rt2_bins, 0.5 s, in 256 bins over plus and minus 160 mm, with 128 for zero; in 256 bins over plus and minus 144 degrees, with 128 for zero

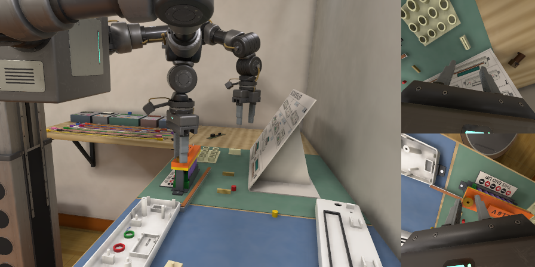R 417 -101 102, 0 0 -100, -47 89 0, 31. L 629 260 142, 0 0 -100, 76 66 0, 55. Camera 498 -830 337, -4 97 -23, 100 5 3

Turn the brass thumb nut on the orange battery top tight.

0 128 128 127 128 128 167 184 128 128 128 128 128 128 127
